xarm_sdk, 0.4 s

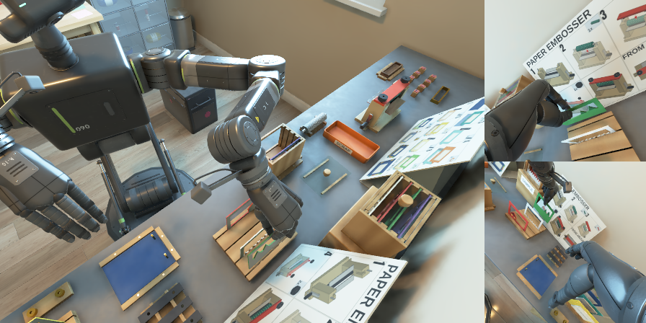R 450 -34 272, 0 0 -100, 85 52 0, 96, tips 15 -12 123, 21 106 124, 4 106 125, -13 107 122, -28 104 102. L 631 283 177, 10 3 -99, -93 -35 -10, 0, tips 15 -38 125, 17 -51 126, 6 -44 69, -9 -40 61, -21 -39 56. Base. Camera 761 134 675, -52 28 -80, 46 89 1
right.set_servo_cartesian([450.2, -33.9, 271.5, -179.9, 0.0, 121.3])
right.set_gripper_position(850)
right.move_thumb(15.0, -12.0, 123.1)
right.move_index(21.1, 105.6, 124.2)
right.move_middle(4.0, 106.3, 125.3)
right.move_ring(-12.5, 106.7, 121.6)
right.move_little(-28.1, 104.4, 102.2)
left.set_servo_cartesian([631.4, 282.6, 177.3, -174.1, -0.2, -69.3])
left.set_gripper_position(0)
left.move_thumb(14.9, -38.5, 125.0)
left.move_index(16.6, -51.3, 125.5)
left.move_middle(6.4, -43.7, 69.4)
left.move_ring(-9.4, -40.0, 61.5)
left.move_little(-20.5, -39.4, 55.9)
base.move(0.0, 0.0, 0.0)

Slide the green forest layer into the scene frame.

right.set_servo_cartesian([450.1, -34.4, 271.5, -179.9, 0.0, 121.3])
left.set_servo_cartesian([582.5, 319.3, 237.0, -174.3, 0.6, -69.2])
left.move_thumb(15.8, -45.4, 122.9)
left.move_index(17.3, -46.1, 124.1)
left.move_middle(6.4, -43.7, 66.7)
left.move_ring(-10.0, -40.5, 59.8)
left.move_little(-20.5, -40.0, 54.4)
base.move(0.1, 0.0, 0.0)
